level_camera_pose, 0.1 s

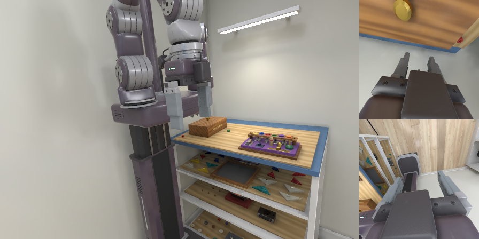R 19 90 383, 0 100 0, -65 0 -76, 94. L 78 270 1235, -32 90 29, -67 0 -74, 50. Base. Camera 405, -3 23 97, 99 11 0
R505522346500600500435500424094 L520568559468590529433500426050 B500500500

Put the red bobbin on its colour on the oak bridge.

L515571564467589531432501426050
